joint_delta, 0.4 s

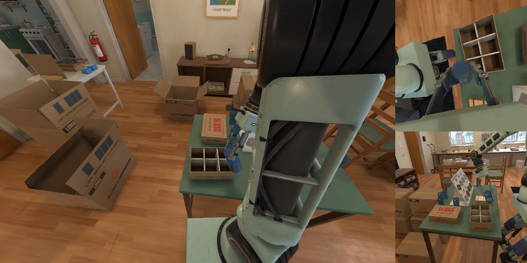R joints -31 13 -52 119 22 77 -119, 325 -15 216, -28 32 -91, 96 0 -29, 52. Torso joints 309. Base. Camera 1 133 666, 70 -2 -72, -3 -100 0

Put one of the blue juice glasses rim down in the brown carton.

R500468570544632480407488
